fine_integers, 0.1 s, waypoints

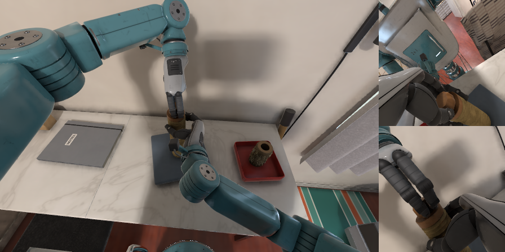R 485 76 204, 61 74 -29, 77 -64 -1, 46, tips 15 15 124, 21 75 125, 4 77 125. L 483 74 266, 0 -1 -100, 97 22 0, 28, tips 15 -26 124, 21 -69 125, 4 -68 124. Base. Head 5 50. Camera 155 7 582, 64 5 -77, 8 -100 0
48523,7600,20388,-19749,-9177,-14673,4580,1532,1544,12419,2069,7542,12497,425,7705,12526,48281,7438,26588,19528,24533,-134,2793,1514,-2562,12404,2070,-6936,12510,375,-6773,12446,0,0,0,832,8726

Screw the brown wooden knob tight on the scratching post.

48490,7541,20401,-19745,-9153,-14641,3108,1953,5514,11120,1991,4987,11808,431,6124,12112,48176,7451,26591,23229,21182,12,1482,1521,-2654,12404,2075,-6887,12507,372,-6770,12444,-28,-2,-1,837,8686
